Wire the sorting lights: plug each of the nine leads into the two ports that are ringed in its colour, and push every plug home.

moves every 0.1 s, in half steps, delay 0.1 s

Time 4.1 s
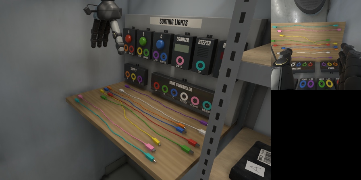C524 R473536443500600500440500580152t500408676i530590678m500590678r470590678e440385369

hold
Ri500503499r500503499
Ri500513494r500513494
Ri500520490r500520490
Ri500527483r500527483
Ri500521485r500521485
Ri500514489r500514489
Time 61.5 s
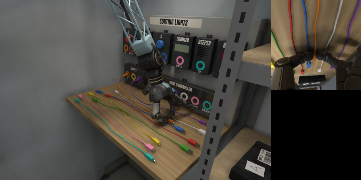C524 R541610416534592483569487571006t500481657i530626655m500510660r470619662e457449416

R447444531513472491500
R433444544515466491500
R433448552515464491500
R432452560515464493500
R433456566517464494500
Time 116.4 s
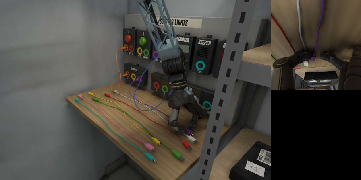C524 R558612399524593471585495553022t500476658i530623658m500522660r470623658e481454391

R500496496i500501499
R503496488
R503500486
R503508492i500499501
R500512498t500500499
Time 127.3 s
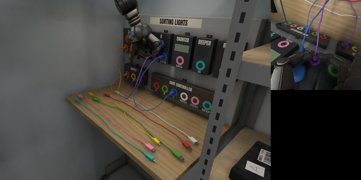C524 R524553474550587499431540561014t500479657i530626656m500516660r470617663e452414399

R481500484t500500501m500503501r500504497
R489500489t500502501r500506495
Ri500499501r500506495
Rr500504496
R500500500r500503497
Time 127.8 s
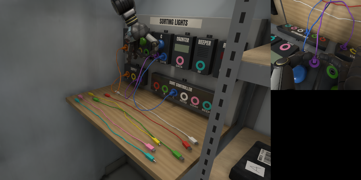C524 R521553471550587500431540561017t500478657i530625656m500519660r470622659e450411398

hold
Rr500505496
hold
Rt500503500m500496500r500503497
Rt500505500m500495500
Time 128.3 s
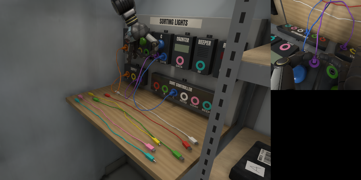C524 R521553471550587500431540561017t500479657i530625657m500519660r470625657e450411398

Rm500495500
Rt500504501m500496500
Rt500503500
Rt500503498i500498502m500493496r500498502
R502500502t500500499i500500499m500499500r500500501
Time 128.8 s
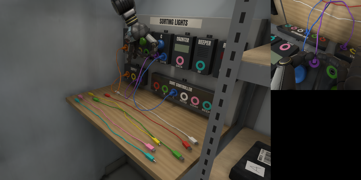C524 R521553471550587499431540561005t500484658i530625657m500513660r470625657e450411398

R506500505t500501499i500499500m500497499
R507502507t500505498i500497503m500493497r500496503
R509500509t500501501i500503497m500502501r500500499
R509500509t500500501r500503497
R509500509m500504502r500505496
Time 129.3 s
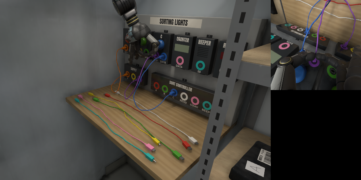C524 R523553473550587499432540561000t500486657i530622660m500510659r470619662e451413398

R511502511t500499502m500502501r500505496
R513502515r500504496
R513502515t500498503r500502498
R511502513r500502498
Rt500496504r500504496
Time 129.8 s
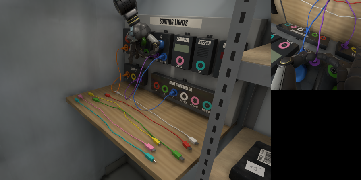C524 R523552473550587499432540561001t500488656i530624657m500512660r470622659e451414399

hold
Rt500495505
Rt500493505m500502500
R506502505t500488505m500506500
R500500500500500500500t500486506
Rt500485506
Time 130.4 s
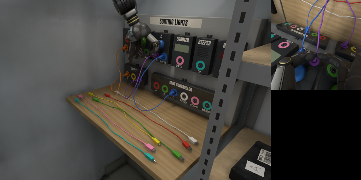C524 R523553474550586500432540561008t500485657i530624657m500516660r470622659e451413399

R500498498t500489504
R483490486500502502500t500500499
R466478473502506500500t500505497
R450458455506516501500
R444448440510526503500t500504498
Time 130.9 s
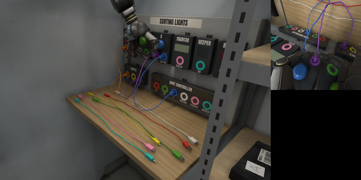C524 R519550470550586499434539564018t500476659i530624657m500518660r470622659e448410398

R454444435514534501500e462434458
R472448433514538499500
R488458433514538499500
R498466434514538499500
R505476428512538499500
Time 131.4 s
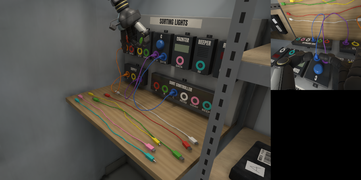C524 R510537454550587495456530585016t500479658i530624657m500518660r470622659e438394388

R507482424510538501500
R512492419510540503500
R513500413510540503500
R513510405510538503500
R514516401510538503500
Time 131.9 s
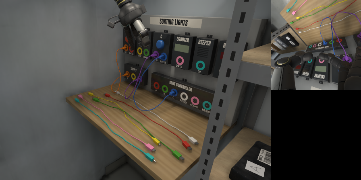C524 R513535433546588488488520597016t500479658i530624657m500518660r470622659e435387381

R514522397510538503500
R514530395510538503500
R518536393510538501500
R518542397510538501500e526506484
R520548399510538501500e533514487
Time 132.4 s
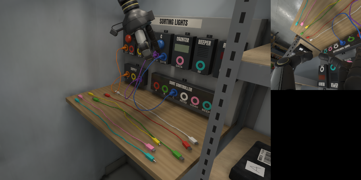C524 R516542407540590482520510597016t500479658i530624657m500518660r470622659e437385375

R526554402510538501500
R529558408510538499500
R530562419510538499500
R535570429510538497500
R540576438510540497500
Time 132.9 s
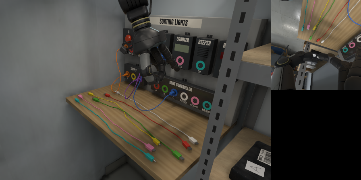C524 R522556383533592478552502586016t500479658i530624657m500518660r470622659e446391374

R547582452510538497500
R552586465508538497500
R554592479509538495500
R557596490509538493500
R558596502507536493500e560598526
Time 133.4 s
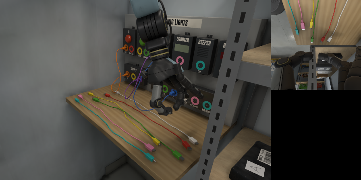C524 R535578373528593475578493562016t500479658i530624657m500518660r470622659e462409380

R557596510507536493500
R555598517505536492500
R548594519503536490500
R532574517503526492500
R517550510503514494500
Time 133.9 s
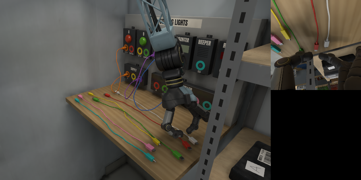C524 R548603376525592469593486534016t500479658i530624657m500518660r470622659e476435386

R506522503500506496500
hold
R500500504
hold
hold
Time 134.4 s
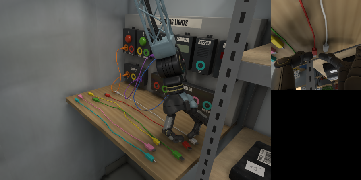C524 R550607377525592468594484530016t500479658i530624657m500518660r470622659e478442389

hold
hold
R496506502502498500500t500497500m500504500
R496514502
R496520502500498500500m500503500
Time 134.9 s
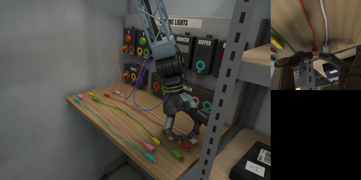C524 R549608377525592469594484530018t500478658i530624657m500520660r470622659e478443389

R498520502
R500518502
R500514500
R500510498
hold
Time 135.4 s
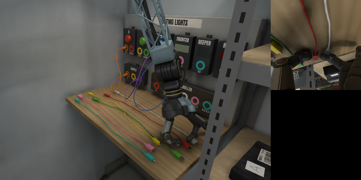C524 R549612377526592469594484531021t500477657i530624657m500521660r470622659e478446391

hold
Rt500498502
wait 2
Rm500501501
Rt500498503
hold
Rr500502498
Rt500502501m500497500
Rt500504501m500495500
Rr500503497
Rt500503501m500495500
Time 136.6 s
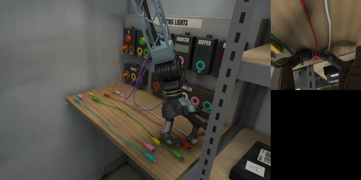C524 R549612377525592469594485531017t500479657i530624657m500519660r470621660e478446391

Rt500499501m500500501
Rt500505498i500497503m500488494r500502498
Rt500512493i500493506m500477485r500499501
Rt500517490i500493506m500471479r500495504
Ri500492506m500473481r500493505
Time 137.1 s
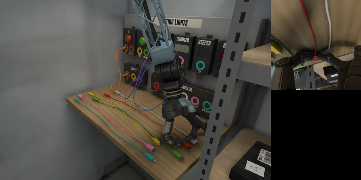C524 R549612377525592469594484531010t500481656i530620661m500515658r470619662e478446391

Rt500519489i500492506m500471481r500492506
Rt500518490i500492506r500492505
Ri500492505r500492505
Ri500492505
Ri500510492r500510493
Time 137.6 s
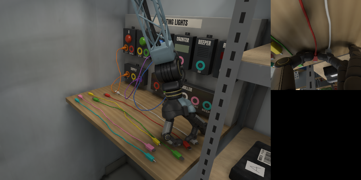C524 R549612377525592469594484531009t500482656i530608669m500515659r470607671e478446391

Ri500518487r500517487
Ri500517486r500516488
Ri500513489r500511490
Ri500505495
Ri500501499
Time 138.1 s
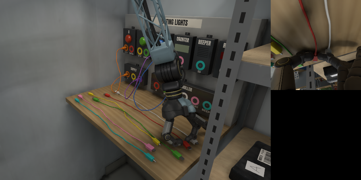C524 R549612377525592469594484531009t500482656i530628654m500515659r470624658e478446391

Rr500505495
hold
hold
hold
R494486495500494500500
R487466491502488500500
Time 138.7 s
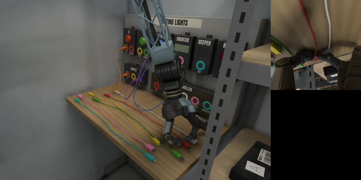C524 R549612377525592469594484531009t500482656i530623659m500515659r470624658e478446391

R474444479504476500500
R457434470506468503500
R445434465506464505500
R437436468505464507500
R430440473505464509500
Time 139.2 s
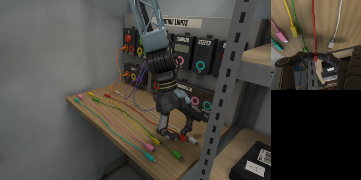C524 R541599372530593479585484550009t500482656i530623659m500514659r470624658e472430389

R426442479505462509500
R421446486503462508500
R416448498501462506500
R411452509499464506500e433448526
R408456521497464506500e426456537
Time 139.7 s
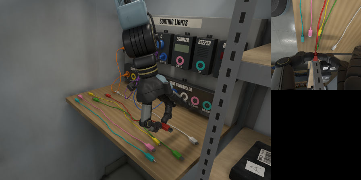C524 R522585368530595492565486575009t500482656i530623659m500514659r470624658e460412388

R406462533498464504500e422462541
R407466543498462504500e418466540
R409472551498462504500e418470538
R414474560496464504500
R419480566496464502500
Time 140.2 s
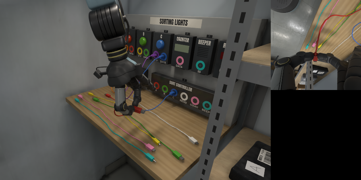C524 R499575378528596501537488592009t500482656i530623659m500514659r470624658e438403399

R425484573496464502500
R432490580498462500500
R442494585498462500500
R455502590498462500500e445502529
R469506593498462500500
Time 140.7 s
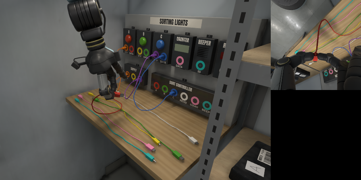C524 R480571397526596507505491600009t500482656i530623659m500514659r470624658e419398407

R489516595498462498500
R505522595498462496500
R525530595500464496500
R539534592502466496500
R554536586503468494500
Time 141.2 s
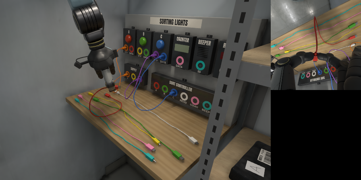C524 R479575421525596513472494596009t500482656i530623659m500514659r470624658e414404414

R563536580505472492500e520562540
R567536577505474492500e524564539
R571536573507476495500e531564531
R578534570507476495500
R580534568507478495500
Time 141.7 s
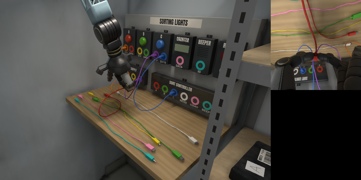C524 R494585442526594522449494586009t500482656i530623659m500514659r470624658e422418422

R582530568504480496500
R584528566504482496500e554558505
R586522567502484496500e545562510
R580520566502488498500e533566515
R565512555502492498500
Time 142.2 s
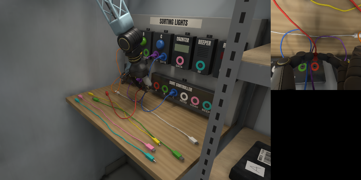C524 R515593459524593528434494575009t500482656i530623659m500514659r470624658e435433424

R545510535
R523502516
hold
R500498500
hold
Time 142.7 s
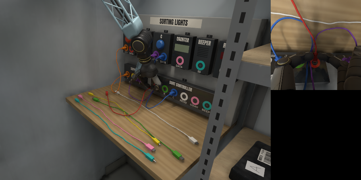C524 R525595468523593530431494573009t500482656i530623659m500514659r470624658e438441427

hold
R500500500
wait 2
R500500500
R502502502
R504504504
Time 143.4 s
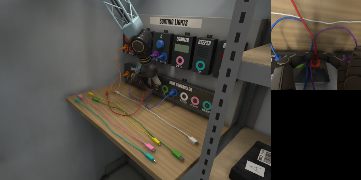C524 R525595468524592530432494573009t500482656i530623659m500514659r470624658e438441427

R506502505
R506500505
R508498505
R507500507
R509500507
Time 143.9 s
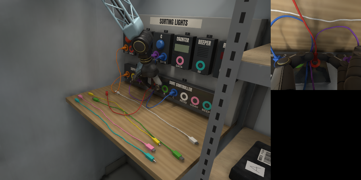C524 R526595469524592530432494573009t500482656i530623659m500514659r470624658e438443427

R509500507500496498500
R509498507500494498500
R511498509500492500500
R513498511500492500500
R513500511500494500500
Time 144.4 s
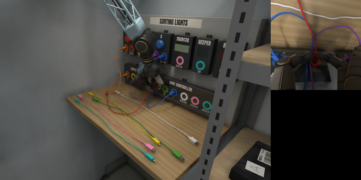C524 R528595470523592531429494570009t500482656i530623659m500514659r470624658e439444427

R513500513
R498502500
hold
hold
hold
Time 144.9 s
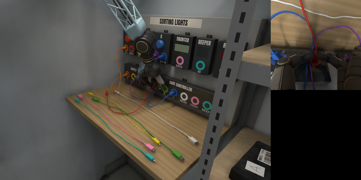C524 R529595471523592532428495569009t500482657i530623659m500514659r470624658e440444427

hold
hold
R498500498t500497501i500502498m500505501r500501499
Rt500495501m500508501
Rt500494501m500510501
Rt500495502r500503497
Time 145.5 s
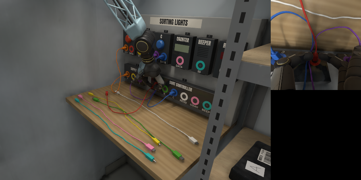C524 R528595471523592531427494569017t500479657i530622660m500519660r470622659e440444427

R500500500500502500500t500498501i500504496m500501500
R498500498t500501500m500498500
R493500493500500500500m500497500
R485498487t500501500
R482498482
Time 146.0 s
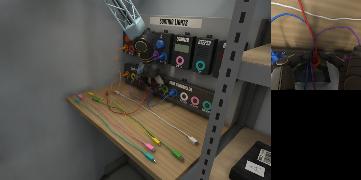C524 R527595470523592531428495569021t500477658i530622660m500521660r470622659e439444427

R479498484
R487500491
R494500495
hold
R500498500
hold
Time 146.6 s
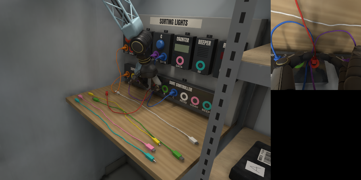C524 R524595467523592531428494569020t500477658i530622660m500521660r470622659e439440425

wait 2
Rt500503500i500503497m500496500r500502498
Rt500504500m500495500
Rt500504500m500495500
Rt500504500m500495500r500503497
Rt500504500m500496500
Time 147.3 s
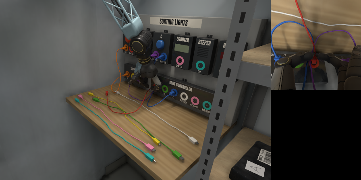C524 R524595467523592531428494569013t500480658i530621660m500516660r470621660e439440425

Rt500504500
R504500504t500500499
R509500507t500503498i500502498m500494497r500502498
R511502509t500501500i500504496m500499500r500504496
R511502509t500501499i500504496m500498499r500504496
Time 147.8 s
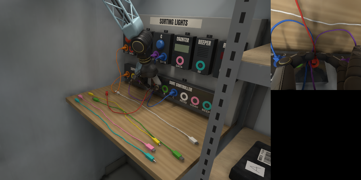C524 R525595468523592531428494569004t500484658i530621661m500511660r470620661e439441426

R511502509t500501500i500503497m500502501
R511500509t500501500m500502501
R513498513t500501501i500503497
R515498515i500503497
Rt500500502i500503497
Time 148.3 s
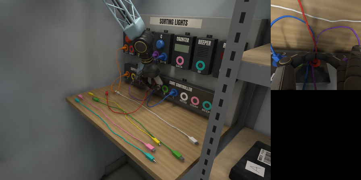C524 R527595469523592531428494569002t500486656i530618662m500512660r470620661e439444427

R511498513500498498500i500503497
Rt500499503i500504497
R509498515500498500500
Rt500498504
Ri500505496
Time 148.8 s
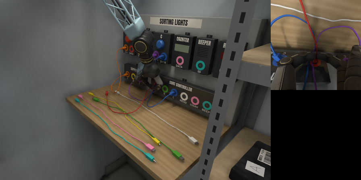C524 R527595469523592531428495569002t500487656i530618663m500512660r470620661e439444427

R511500513t500498504i500505496
R509500511t500493504i500504496m500504500
R504500504t500487504m500509500
R502500500500500500500t500483505i500503497m500511500
Rt500483505i500503497m500506500
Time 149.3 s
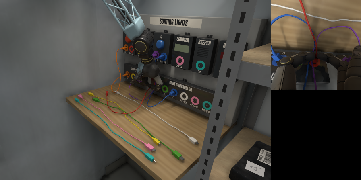C524 R527595470523592531428495569008t500485657i530622660m500516660r470620661e439443427

R501498490t500487503
R489490471t500498499i500505496
R475478447t500504497
R459468428t500506498i500503497
R445464420498500502500
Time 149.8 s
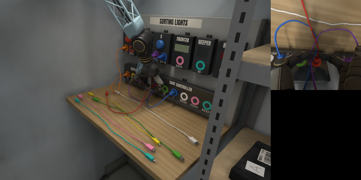C524 R525593464523592531428495569027t500472659i530624657m500522660r470620662e440438424

R433464423496500504500
R424466434495498506500
R415466444495498508500
R408470453493498509500
R401472464491496509500
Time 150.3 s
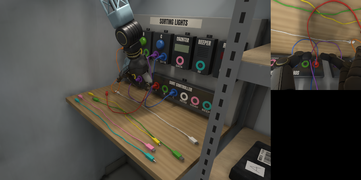C524 R508584447521593529427495569023t500476658i530625657m500522660r470620662e435420417

R398478476493490509500
R395484486493484509500
R394492496495482510500
R393498508495480508500e453480505
R394506520497478508500e452490513
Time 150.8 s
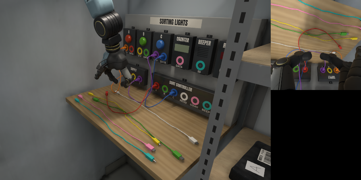C524 R482579441512596526422493562023t500476658i530625657m500522660r470620662e424409414

R397514528497474506500
R404522539497472506500
R411528548498470504500
R422536559500468504500
R437540568502464504500
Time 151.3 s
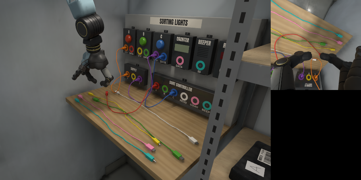C524 R457583449502597525410491543023t500476658i530625657m500522660r470620662e414409419

R460542577502464504500
R488542579504462502500
R515540578508464501500
R539538574514466501500
R558538568518468502500
